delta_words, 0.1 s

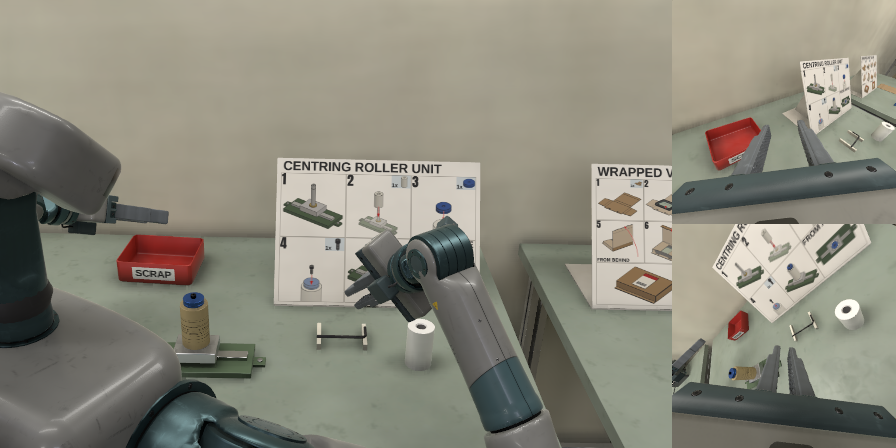R 55 622 1028, -37 65 66, 64 70 -33, 15. L -326 593 1241, 63 41 66, 77 -27 -58, 50. Base. Camera 1625, 1 43 90, 100 -3 0

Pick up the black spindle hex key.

R left 22 down 49 away 48 tipnear 11 cw 17 tipleft 4 L left 11 down 9 near 3 tipnear 7 cw 1 tipleft 10 B500500500
